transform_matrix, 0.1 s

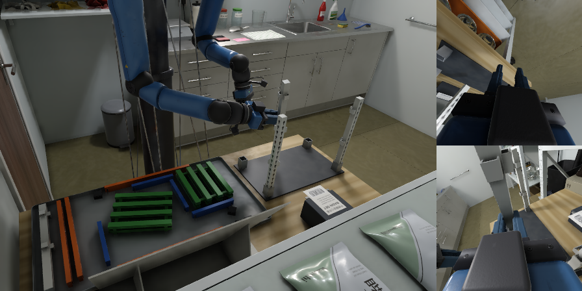R 506 70 240, 45 87 -21, 86 -49 -17, 19. L 288 188 117, 27 6 -96, -34 94 -4, 29. Base. Camera 977 -754 730, -56 62 -56, 72 69 5
right matrix: 0.247 0.856 0.454 0.506 0.101 -0.489 0.866 0.070 0.964 -0.168 -0.207 0.240; gripper: 0.019
left matrix: -0.898 -0.344 0.274 0.288 -0.340 0.938 0.063 0.188 -0.279 -0.037 -0.960 0.117; gripper: 0.029
base: 0.000 0.000 0.000

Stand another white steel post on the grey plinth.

right matrix: 0.212 0.896 0.391 0.511 0.154 -0.425 0.892 0.137 0.965 -0.129 -0.228 0.236; gripper: 0.000
left matrix: -0.898 -0.343 0.274 0.288 -0.340 0.938 0.062 0.188 -0.279 -0.037 -0.960 0.116
